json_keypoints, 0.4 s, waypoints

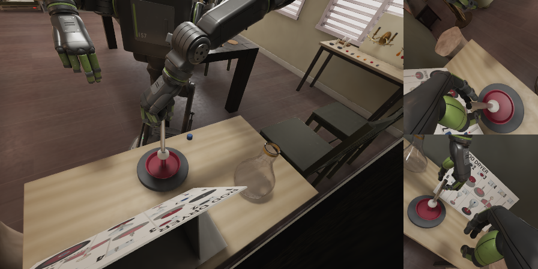R 445 -56 1088, 0 -1 -100, 74 67 -1, 19, tips 15 30 124, 24 64 125, 6 64 125, -10 40 66, -21 39 59. L 480 151 1014, -12 18 -98, -51 83 22, 18, tips 15 -30 124, 24 -62 126, 6 -63 125, -10 -40 66, -21 -39 60. Base. Camera 869 276 1379, -70 -1 -71, -15 98 13
{"right": {"points": [444.7, -54.2, 1207.7, 429.9, -68.8, 1087.8, 459.2, -42.4, 1087.5], "thumb": [15.2, 29.7, 124.1], "index": [24.0, 64.1, 125.2], "middle": [6.3, 64.2, 125.3], "ring": [-9.9, 39.9, 65.7], "little": [-21.3, 38.9, 59.4]}, "left": {"points": [495.0, 129.1, 1131.0, 470.8, 166.2, 1017.9, 490.0, 134.8, 1009.8], "thumb": [15.3, -29.8, 124.5], "index": [23.6, -61.7, 125.8], "middle": [6.2, -63.1, 125.2], "ring": [-9.7, -40.0, 65.9], "little": [-21.4, -39.0, 59.8]}, "base": [0.0, 0.0, 0.000]}

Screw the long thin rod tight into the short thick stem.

{"right": {"points": [445.1, -53.7, 1207.5, 430.1, -68.5, 1087.7, 459.8, -41.8, 1087.3], "thumb": [15.4, 29.8, 124.1], "middle": [6.2, 63.4, 125.6], "ring": [-9.9, 39.8, 65.7], "little": [-20.7, 38.7, 59.2]}, "left": {"points": [495.2, 129.1, 1131.1, 475.6, 158.8, 1016.0, 485.7, 142.1, 1011.7], "thumb": [15.4, -37.6, 124.5], "index": [23.6, -55.6, 124.9], "middle": [6.2, -59.8, 125.3], "ring": [-9.8, -40.0, 65.3], "little": [-20.7, -39.0, 58.9]}, "base": [0.1, 0.0, 0.000]}
